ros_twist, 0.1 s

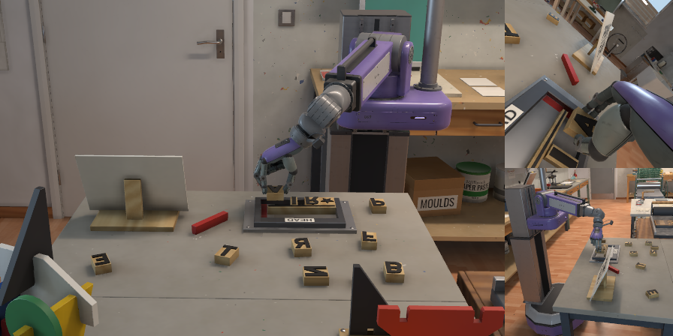R 523 -306 66, 1 -4 -100, 4 -100 4, 36, tips 15 20 122, 24 71 123, 6 71 123, -8 29 64, -17 31 57. Base. Camera 2043 -265 673, -94 -6 -34, -6 100 0

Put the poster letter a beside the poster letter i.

twist: {linear: {x: 0.000, y: 0.000, z: 0.000}, angular: {x: 0.00, y: 0.00, z: 0.00}}
gripper: {position: 0.021}
thumb: {thumb_x: 0.000, thumb_y: 0.000, thumb_z: 0.000}
index: {index_x: 0.000, index_y: 0.000, index_z: 0.000}
middle: {middle_x: 0.000, middle_y: 0.000, middle_z: 0.000}
ring: {ring_x: 0.000, ring_y: 0.000, ring_z: 0.000}
little: {little_x: 0.000, little_y: 0.000, little_z: 0.000}
cmd_vel: {linear: {x: 0.000, y: 0.000}, angular: {z: 0.00}}
